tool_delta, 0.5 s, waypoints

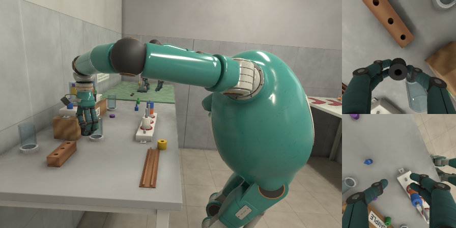R -91 216 1271, 1 100 0, 88 0 -47, 47, tips 0 -33 145, 12 31 147, -12 31 147. L -302 306 780, -1 100 0, -73 -1 68, 29, tips 0 23 145, 12 -23 146, -12 -23 146. Base. Camera 386, 2 28 96, 100 -7 0

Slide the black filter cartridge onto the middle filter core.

R539481517500499500501t500501500i500500500m500500500 L427508418500500500486t500487496i500510497m500509497 B500500500
